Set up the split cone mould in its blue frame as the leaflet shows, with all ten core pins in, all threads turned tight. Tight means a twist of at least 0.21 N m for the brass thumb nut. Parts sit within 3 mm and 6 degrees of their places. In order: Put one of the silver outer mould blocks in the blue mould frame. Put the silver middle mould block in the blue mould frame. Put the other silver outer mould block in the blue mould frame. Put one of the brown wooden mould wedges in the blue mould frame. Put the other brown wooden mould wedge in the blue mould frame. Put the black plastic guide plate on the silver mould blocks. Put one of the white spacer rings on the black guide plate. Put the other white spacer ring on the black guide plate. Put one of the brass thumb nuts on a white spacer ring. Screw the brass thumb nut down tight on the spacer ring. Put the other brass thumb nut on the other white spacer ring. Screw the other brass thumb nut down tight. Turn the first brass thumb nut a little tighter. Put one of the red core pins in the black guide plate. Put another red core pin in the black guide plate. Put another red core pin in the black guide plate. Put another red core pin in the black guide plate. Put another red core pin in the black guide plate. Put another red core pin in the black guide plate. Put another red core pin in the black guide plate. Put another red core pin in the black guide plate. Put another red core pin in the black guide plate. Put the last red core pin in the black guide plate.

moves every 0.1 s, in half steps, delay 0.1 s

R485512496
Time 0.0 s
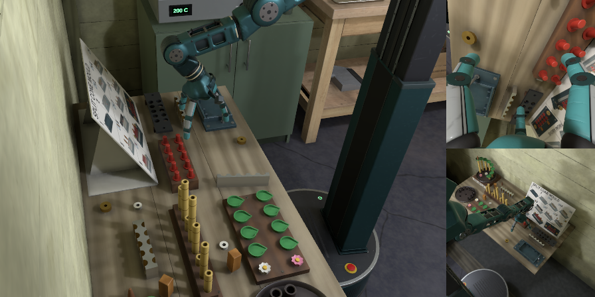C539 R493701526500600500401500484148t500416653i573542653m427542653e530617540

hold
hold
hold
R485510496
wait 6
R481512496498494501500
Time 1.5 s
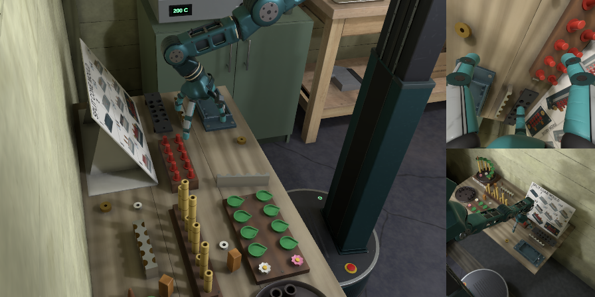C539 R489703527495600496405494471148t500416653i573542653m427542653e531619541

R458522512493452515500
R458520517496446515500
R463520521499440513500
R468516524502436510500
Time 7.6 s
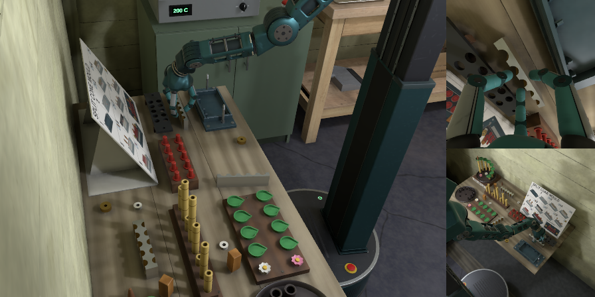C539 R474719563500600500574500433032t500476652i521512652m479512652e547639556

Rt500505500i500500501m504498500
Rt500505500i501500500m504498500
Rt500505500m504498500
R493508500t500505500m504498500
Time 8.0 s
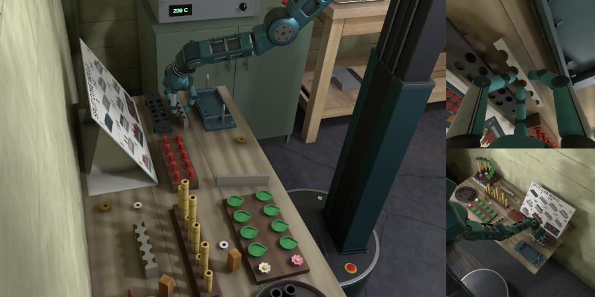C539 R474719563500600500574500433024t500483652i521512653m483510652e547639556

Rt500505500m504498500
Rt500505500m504498500
Rt500505500m504498500
Rt500505500m504497500
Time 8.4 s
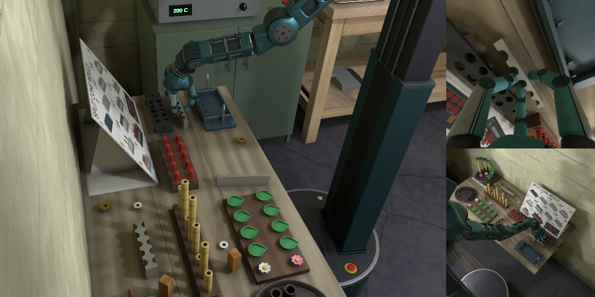C539 R474719564500600500574500433017t500489653i521512653m488507653e546639556

Rt500503500m504497500
Rt500499500m505497500
Rm505497500
Rt500502499i498499499m502499499
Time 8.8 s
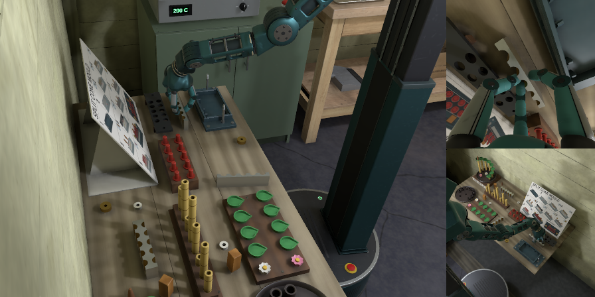C539 R474719563499600500574500433012t500491653i522512653m492505653e547639556

Rt500508497i492495497m507496495
Rt500509496i490494496m508495494
Rt500509495i489494495m510494493
Rt500510495i488493494m511494493
Rt500510495i487492494m512493492
hold
R494504499t500511494i486492493m513493491
R494490499
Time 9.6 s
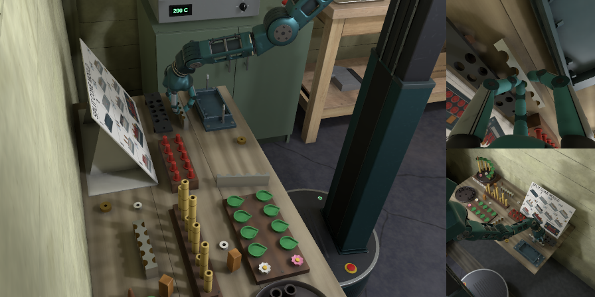C539 R474719564500600500574500433008t500493652i519511652m494503652e547639556

R496470501t500512494m513492491
R515456511i485492493
R539448521t500512493i484491492m514492490
R560446531t500514492i483490491m516491489
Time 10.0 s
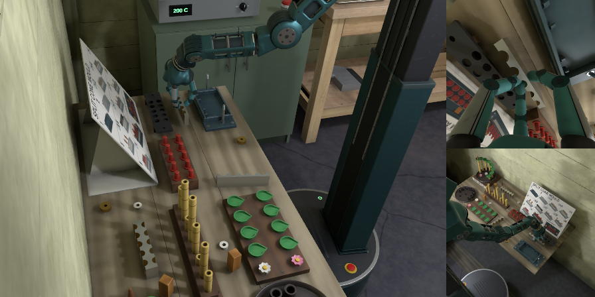C539 R477711565499600500574500433007t500493652i519511652m494503651e555645558

R571446536i482490490m517490488
R576450540
R575452541
R572472538
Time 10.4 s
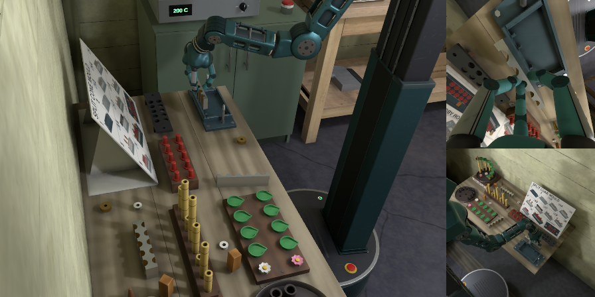C539 R494699573499600500574500433007t500493652i519511652m495503651e572653561

R568500535
R544532525
R515556511
R499556503
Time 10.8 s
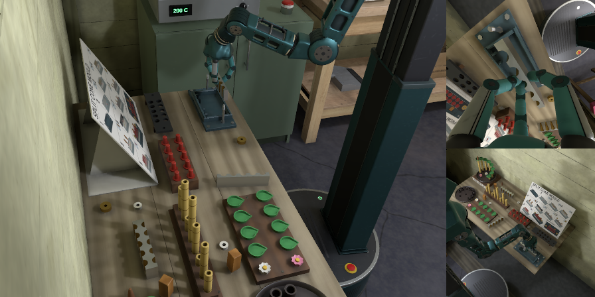C539 R507701580499600500574500433007t500493652i519511652m495503651e583656562

R494542499
R496526498
hold
hold
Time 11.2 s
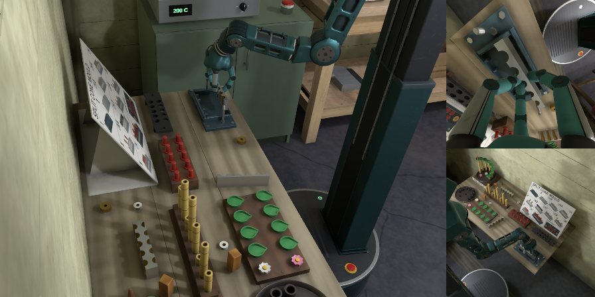C539 R506709580500600500574500433007t500493652i519511652m495503651e583656562

hold
hold
hold
hold
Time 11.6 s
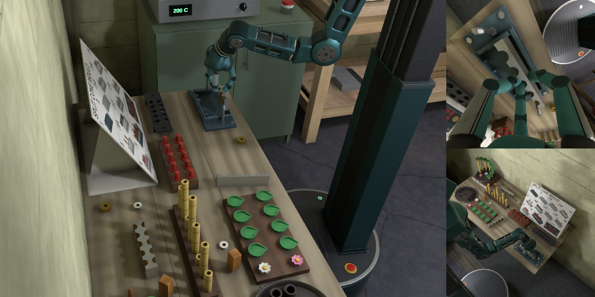C539 R507709580499600500574500433007t500493652i519511652m495503651e583656562

R498500501
hold
hold
hold
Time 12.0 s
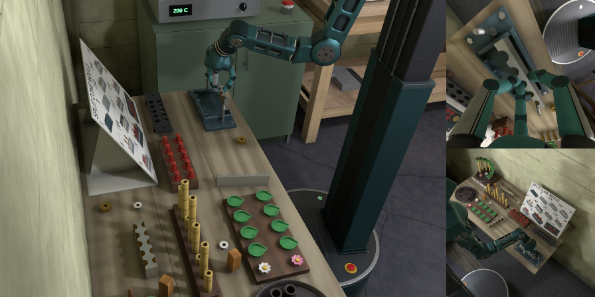C539 R507708580499600500574500433007t500493652i519511652m495503651e583656562

R498512501492500498500
R501518502487500499500
R498520501490500500500
R498520501
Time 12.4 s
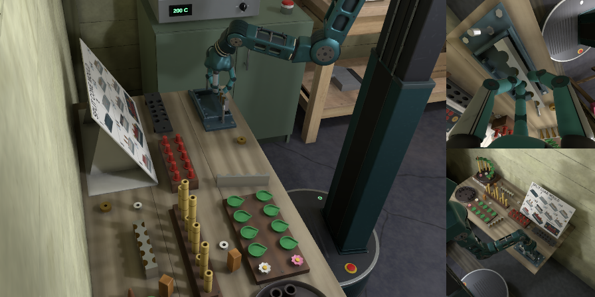C539 R507711580500600494574496433007t500493652i519511652m495503651e583656563

R497514502
R496510505
R495510503501500502500
R497512499503500501500
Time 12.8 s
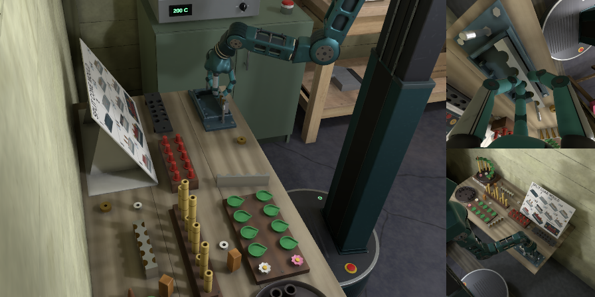C539 R507713581500600493574495433007t500493652i519511652m495503651e583656563

R501514497506500501500
R501514497509500503500
R502514496
R501510497506500501500
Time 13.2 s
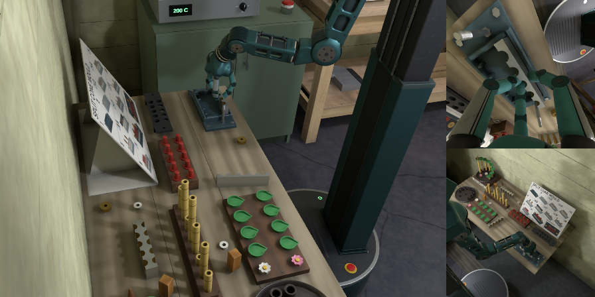C539 R507716580498600498574500433007t500493652i519511652m495503651e585656562

hold
hold
hold
R497504499t500512493i484491492m514492490
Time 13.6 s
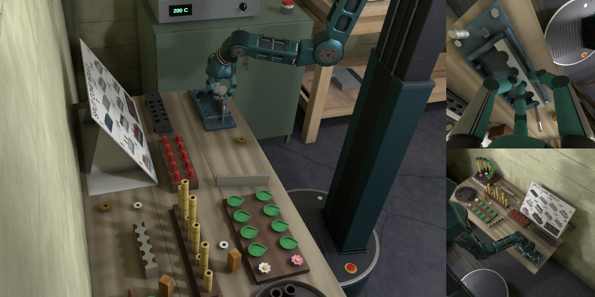C539 R508716580498600500574501433007t500493652i519511652m495503651e585656562

Rt500501497i490494496m503498496
Rt500489500i498499500m491505501
Rt500485501i500500501m486508502
Rt500486501m485508502
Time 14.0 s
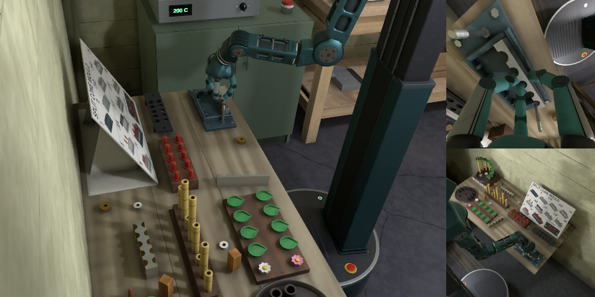C539 R508716580498600500574501433018t500484652i519511652m488507651e585656562

Rm489506501
Rt500498500m497502500
Rt500501500
hold
hold
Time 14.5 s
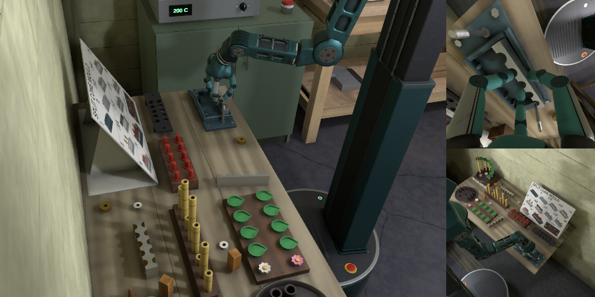C539 R508716580498600500574501433028t500478652i519511653m480512652e585656562

hold
R497488499t500494500i505503499m495503500
R496472498t500488500i510506499m490506500
R495456496499502498500t500486500i512507500m488507500
R493446493498506497500
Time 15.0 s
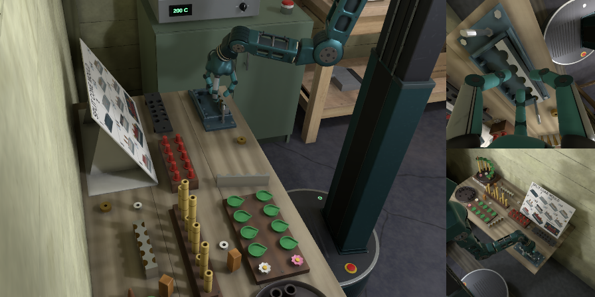C539 R507710580498600499574501432048t500467652i527516652m472516652e585656562

R483440483498510497500
R476440473497512495500
R478450472497512495500
R481460476497510495500
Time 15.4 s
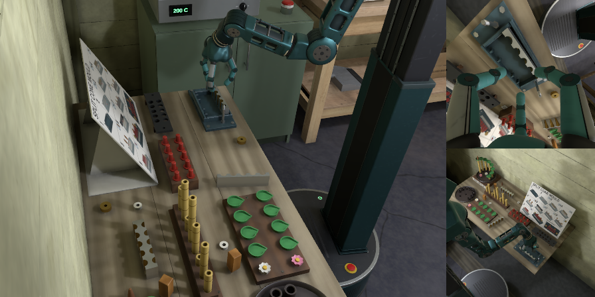C539 R504697575500600497568498426058t500463652i532518652m467519652e577655561

R485472481
R488482486499502498500
R493494493
hold
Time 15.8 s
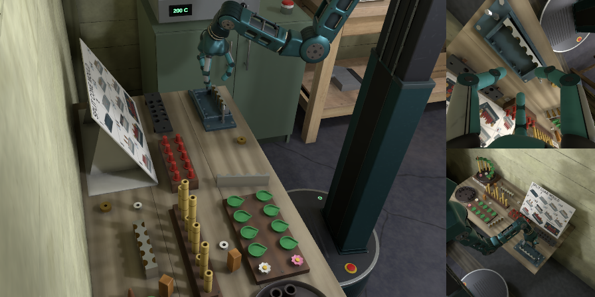C539 R502691572502600496566496425058t500463652i532518652m467519652e573653561

R497504499
hold
B500500501
B500500507
B500500519
B500500533
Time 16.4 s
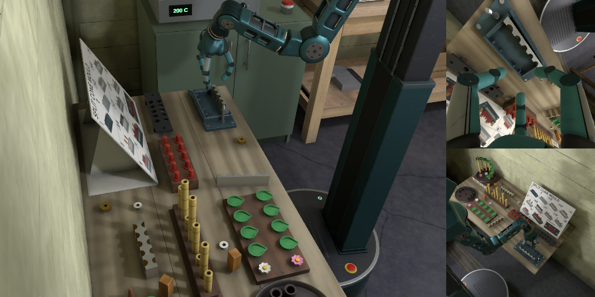C539 R502691570502600496567496426058t500463652i532518652m467519652e573653559

R498504497 B500500546
B500500556
R498504497 B500500564
B500500570
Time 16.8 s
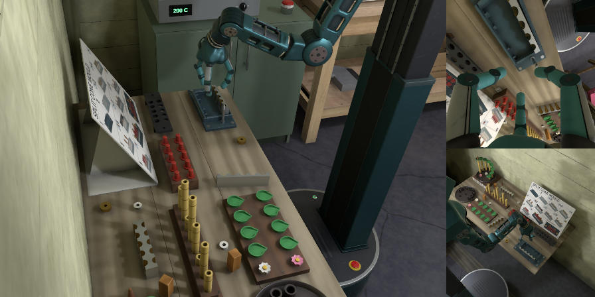C539 R502691552502600496577496436058t500463652i532518652m467519652e575653552

B500500573
B500500574
B500500572
B501500569
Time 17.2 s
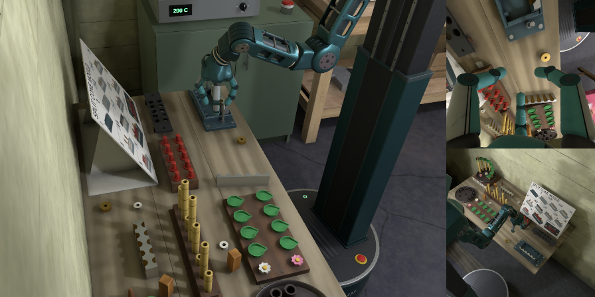C539 R508692527503600497589496455058t500463652i532518652m467519652e579653542

B501500562
B500500551
B500500539
B500500526
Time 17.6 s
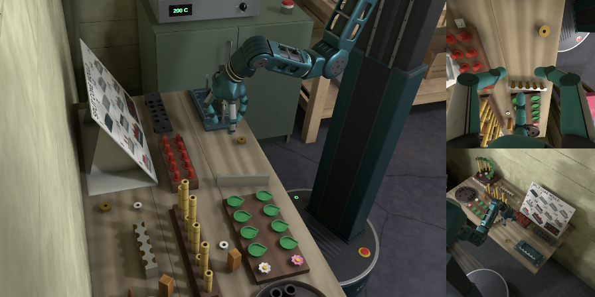C539 R516692507504600498596496471058t500463652i532518652m467519652e582653536

B500500512
R496504501 B503500502
R496504501 B512500498
B524500499
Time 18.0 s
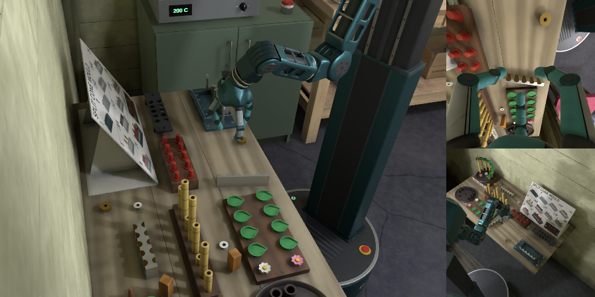C539 R517691504503600498597496474058t500463652i532518652m467519652e581653533

B535500500
B545500500
B553500500
B559500501
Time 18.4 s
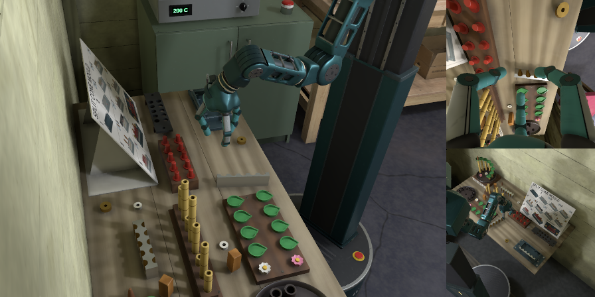C539 R505691492504600497597496474058t500463652i532518652m467519652e568653521

B563500501
B564500501
B564500501
B563500499
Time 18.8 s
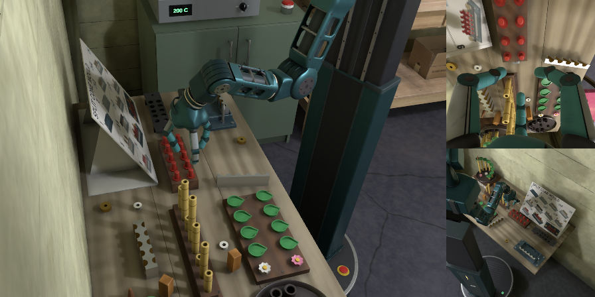C539 R485692472504600498597496475058t500463652i532518652m467519652e548654502

B558500500
B550500500
B541500501
B531500501
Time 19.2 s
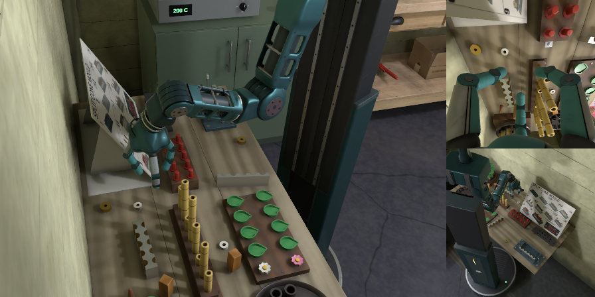C539 R465693455505600498597495475058t500463652i532518652m467519652e534654487

B521500500
B511500500
hold
hold
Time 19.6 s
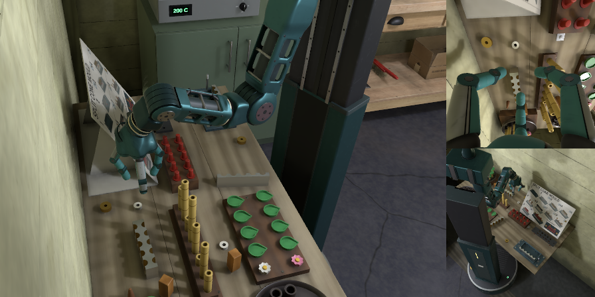C539 R460692449504600498597496475058t500463652i532518652m467519652e529654483

R507496510498502501500
hold
hold
hold
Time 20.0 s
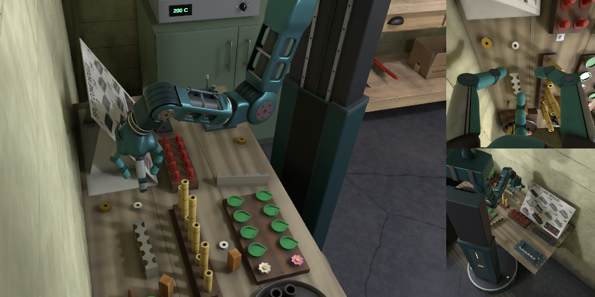C539 R461691451504600497596496474058t500463652i532518652m467519652e529654483

hold
hold
hold
R505506487500506500500
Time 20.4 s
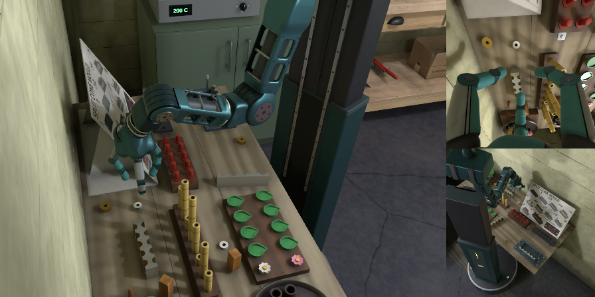C539 R461692450504600498596496474058t500463652i532518652m467519652e529654483

R505516462501512502500
R505526443502520503500
R505534431501528502500
R507536422501532502500
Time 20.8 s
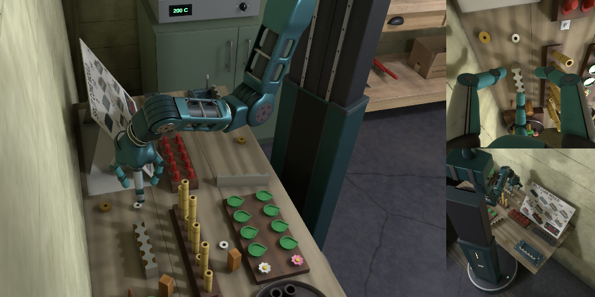C539 R461696441502600498593497462058t500463652i532518652m467519652e526652477

R509536421502534503500
R508534431502530503500
R506530445501524502500
R505528465501516502500
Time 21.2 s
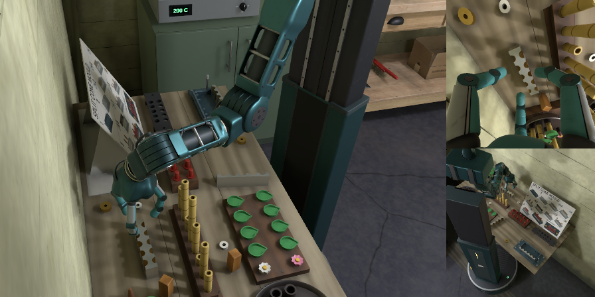C539 R462704424501600500581500442058t500463652i532518652m467519652e521646464

R504526485498510501500
R503516498
hold
R502498503500500500500
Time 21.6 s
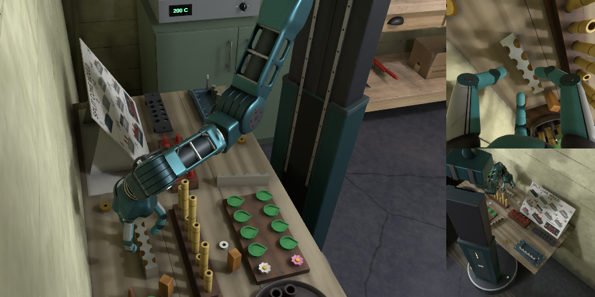C539 R463708420500600500577500437058t500463652i532518652m467519652e520645462

hold
R501502502
R501516502
R501530502
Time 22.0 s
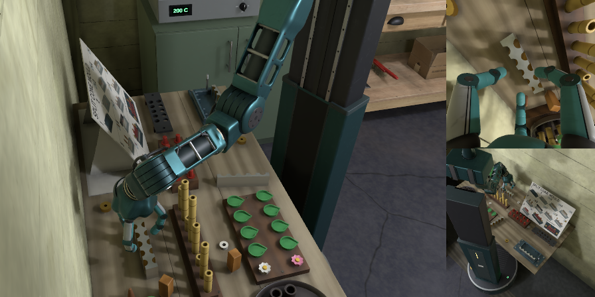C539 R463709420500600500577500437058t500463652i532518652m467519652e520644461

R502536503
R502536503
R504530502
R504520502
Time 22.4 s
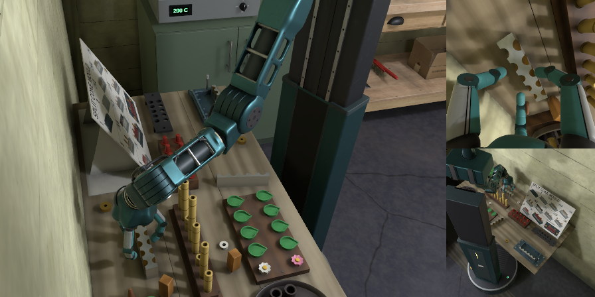C539 R462717420500600500577500437058t500463652i532518652m467519652e519643460

R502510503
hold
hold
hold
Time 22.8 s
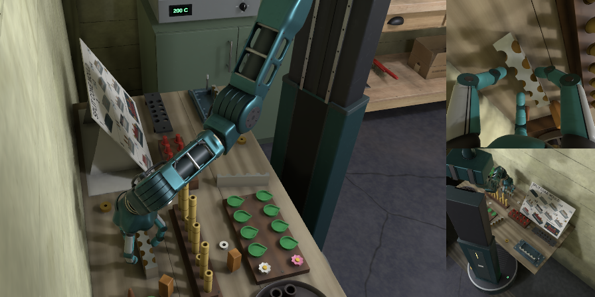C539 R462719420500600500577500437058t500463652i532518652m467519652e518643460

hold
R505498504
R506496505
R507496507
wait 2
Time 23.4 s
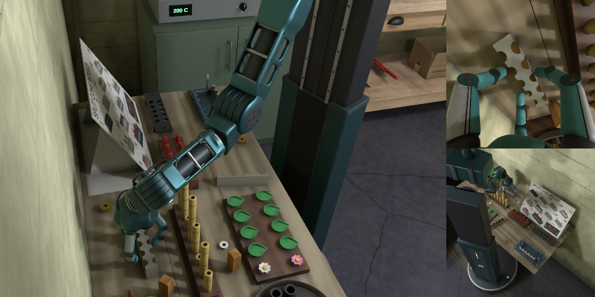C539 R463718421500600500577500437058t500463652i532518652m467519652e519644461

hold
R501500502
hold
R501500502
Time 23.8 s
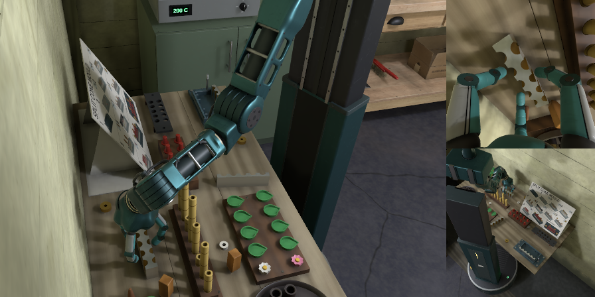C539 R463719421500600500577500437058t500463652i532518652m467519652e519644460

hold
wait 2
Rt500504500i496498500m504498500
hold
Rt500504500i496498500m504498500
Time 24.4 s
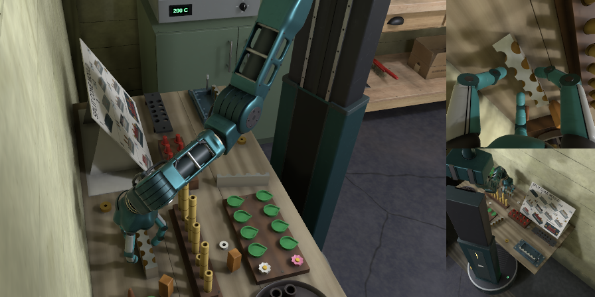C539 R463719421500600500577500437054t500465652i530517652m469518652e519643460

Rt500504500i496498500m504498500
Rt500504500i496498500m504498500
Rt500504500i496498500m504498500
Rt500504500i496498500m504498500
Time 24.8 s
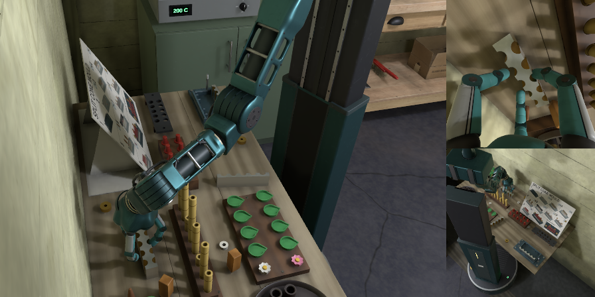C539 R463719421500600500577500437044t500470652i526515652m474515652e519643460

Rt500504500i496498500m504498500
Rt500504500i496497500m504498500
Rt500504500i495497500m504498500
Rt500504500m504498500
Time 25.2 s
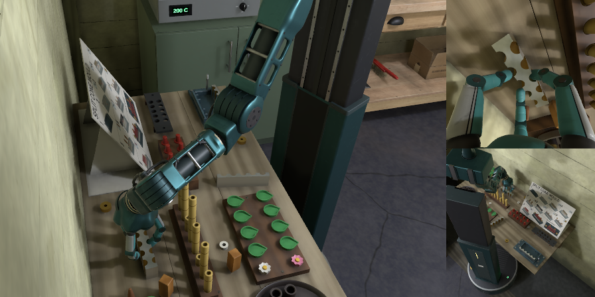C539 R463719421500600500577500437035t500475652i523513653m478513652e519643460

Rt500504500i499500499m504498500
Rt500502500m504498500
Rt500501500i497498499m501500500
Rt500506497i488493495m508495495
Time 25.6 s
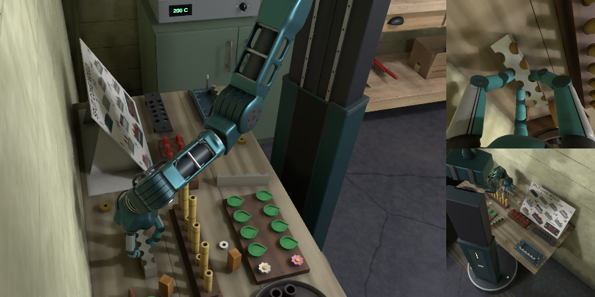C539 R463719420500600500577500437029t500478652i522513653m482511652e519643460

Rt500513494i479488490m516491491
Rt500512495i482489491
Rt500509496m512493494
hold
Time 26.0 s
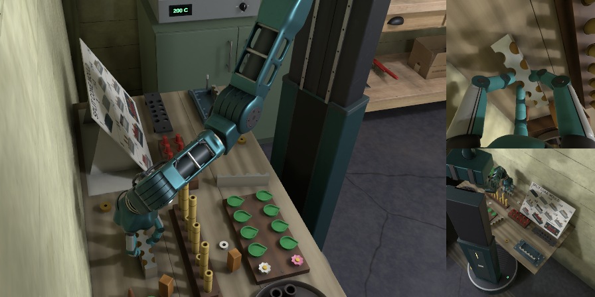C539 R463719421500600500577500437021t500483650i520512652m486508650e519643460

hold
R503478505
R505456511
R503440532501500497500t500508496i479488489m512493493
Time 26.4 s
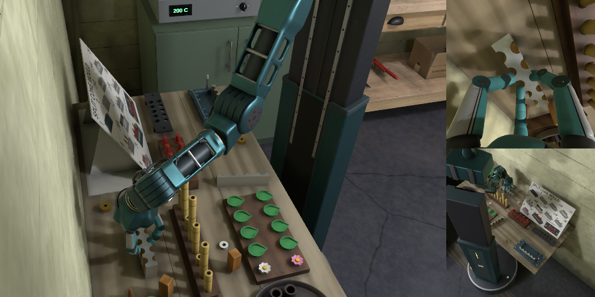C539 R463714421500600500577500437021t500484650i521512653m486508650e520645462

R503432557t500510495i477487487m515492491
R504432575501500494500t500511494i475485485m516491490
R503434585501500494500
R503436588501500494500
